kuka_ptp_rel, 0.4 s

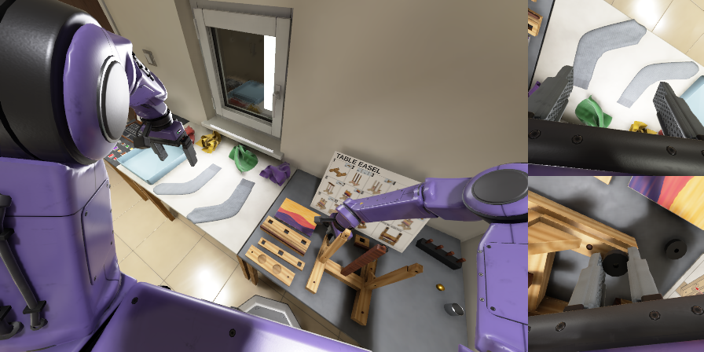R joints 112 15 20 100 109 31 -61, 459 -189 70, 0 1 -100, 95 30 0, 29. L joints 158 -15 -32 108 48 -74 -19, 446 370 405, 0 0 -100, 0 100 0, 94. Torso joints 816. Base. Camera 125 18 787, 63 15 -77, 23 -97 0

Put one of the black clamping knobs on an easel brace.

R: PTP_REL {A1 1.66, A2 -5.50, A3 -4.51, A4 -0.23, A5 13.54, A6 -4.59, A7 43.30}
R: GRIP(0.0)
L: PTP_REL {A1 0.01, A2 -0.07, A3 0.05, A4 -0.01, A5 0.02, A6 -0.03, A7 0.08}
